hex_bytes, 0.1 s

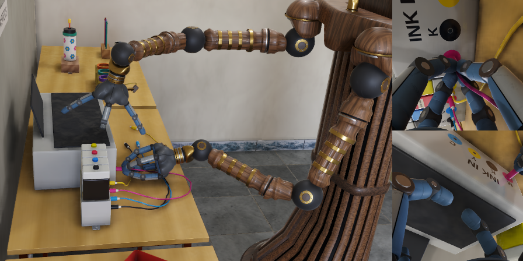R -274 781 1720, -23 97 -1, 5 0 -100, 25, tips 0 -23 163, 146 0 158, 0 23 163, -146 0 158. L -173 911 1642, -95 24 -22, 0 69 73, 0, tips 0 9 179, 12 -1 179, -1 -11 179, -9 0 180. Base. Camera 959, 4 41 91, 100 -9 0

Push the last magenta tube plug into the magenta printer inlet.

8088047F6800800800DE380080080080080080080080080080080080080E7E4862800800800FFF8008008008008008008008008008008008007FA802803
